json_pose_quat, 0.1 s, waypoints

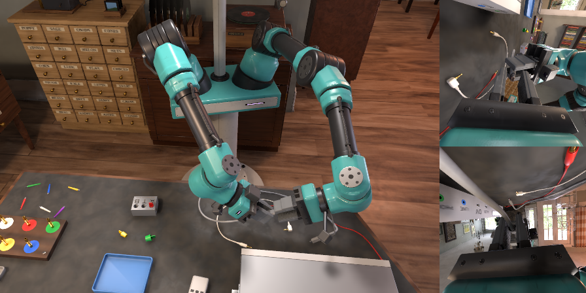R 783 -19 81, 29 77 -57, -95 30 -8, 14. L 791 18 96, -16 -91 -39, -20 -36 91, 25. Camera 1267 -226 805, -72 12 -68, 17 98 -1
{"right": {"position": [0.783, -0.019, 0.081], "rotation": [0.394, -0.540, 0.704, 0.242], "gripper": 0.014}, "left": {"position": [0.791, 0.018, 0.096], "rotation": [0.551, 0.825, -0.129, -0.011], "gripper": 0.025}}

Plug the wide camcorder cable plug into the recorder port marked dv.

{"right": {"rotation": [0.393, -0.546, 0.700, 0.241], "gripper": 0.000}, "left": {"position": [0.791, 0.018, 0.097], "rotation": [0.550, 0.825, -0.131, -0.009], "gripper": 0.028}}
